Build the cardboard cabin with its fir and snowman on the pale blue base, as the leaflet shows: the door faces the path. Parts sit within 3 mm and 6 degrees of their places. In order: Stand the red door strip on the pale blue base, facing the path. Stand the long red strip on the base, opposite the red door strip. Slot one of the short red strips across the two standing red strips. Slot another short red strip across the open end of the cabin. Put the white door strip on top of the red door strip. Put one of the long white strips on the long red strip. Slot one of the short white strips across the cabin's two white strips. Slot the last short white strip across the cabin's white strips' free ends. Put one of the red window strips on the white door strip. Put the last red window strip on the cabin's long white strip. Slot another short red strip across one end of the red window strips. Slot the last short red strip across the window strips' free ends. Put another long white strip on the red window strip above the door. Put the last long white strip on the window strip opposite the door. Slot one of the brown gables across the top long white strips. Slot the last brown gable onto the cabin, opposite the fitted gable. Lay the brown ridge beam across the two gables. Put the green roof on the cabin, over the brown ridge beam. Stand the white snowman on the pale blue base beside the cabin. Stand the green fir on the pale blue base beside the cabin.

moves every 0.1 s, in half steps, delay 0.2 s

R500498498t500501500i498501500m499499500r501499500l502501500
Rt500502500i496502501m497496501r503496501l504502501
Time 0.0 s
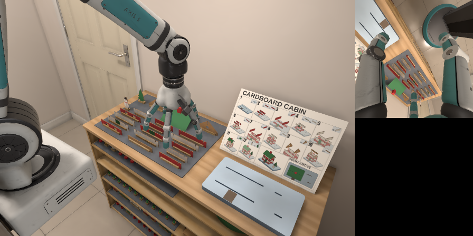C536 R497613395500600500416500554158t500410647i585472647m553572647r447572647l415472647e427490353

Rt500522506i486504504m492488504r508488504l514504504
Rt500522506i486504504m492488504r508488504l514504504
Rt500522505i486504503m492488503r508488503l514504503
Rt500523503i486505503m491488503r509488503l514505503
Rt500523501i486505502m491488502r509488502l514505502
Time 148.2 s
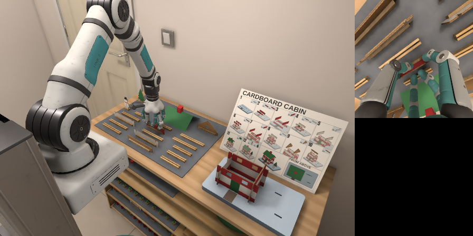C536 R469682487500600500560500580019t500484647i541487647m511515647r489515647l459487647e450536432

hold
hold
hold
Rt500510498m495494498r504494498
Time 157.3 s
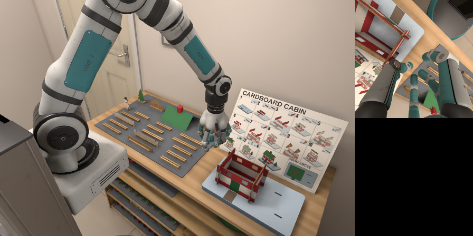C536 R528652420501600498446502584020t500484647i541487647m511515646r489515646l459487647e469514388

R425516548502536502500
R425518546502536502500
R425518548502536500500
R425518548500536500500
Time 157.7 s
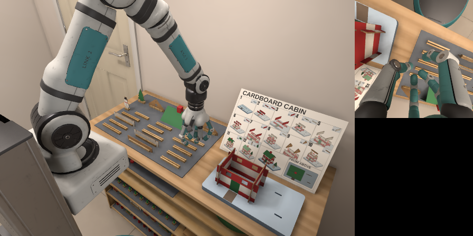C536 R512657431500600498472502596019t500484647i541487647m511515646r489515646l459487647e464513393

R425518546500536500500
R425518546502536500500
R425518548502536502500
R425518548502536502500
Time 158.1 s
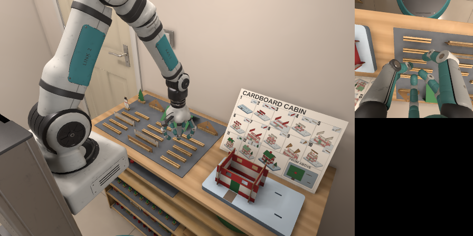C536 R495661442501600498499502600019t500484647i541487647m511515646r489515646l459487647e458513400

R425518548502536500500
R425518546502536500500
R427518546502536500500
R429520546502536500500
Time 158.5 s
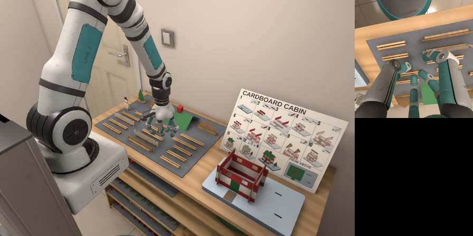C536 R479665453500600498526502596019t500484647i541487647m511515646r489515646l459487647e452515408

R429528544502536502500
R434536540502534502500
R452540529502530500500
R471538518502524500500
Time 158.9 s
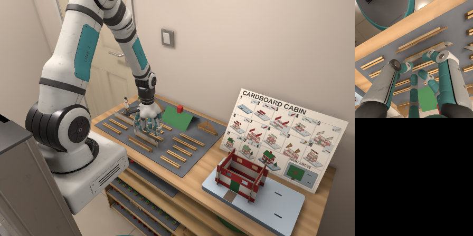C536 R463672463500600499551501586019t500484647i541487647m511515646r489515646l459487647e446520417

R486528507
R496518502
R500508498
hold
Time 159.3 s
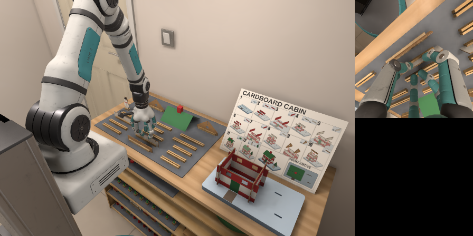C536 R459679466500600499560501580019t500484647i541487647m511515646r489515646l459487647e445525423

hold
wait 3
R502498496
hold
hold
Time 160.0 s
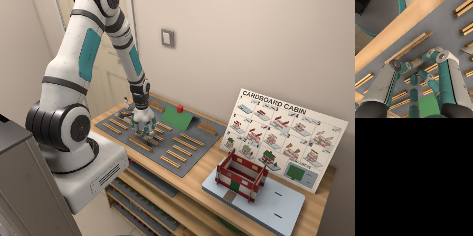C536 R459679466500600499560501580019t500484647i541487647m511515646r489515646l459487647e446525423

hold
R500512498
R500524498502502500500
R500522498
R502514498
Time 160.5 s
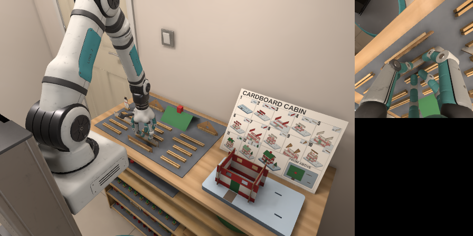C536 R459681466500600499560501580019t500484647i541487647m511515646r489515646l459487647e446527425

hold
R500500498
hold
hold
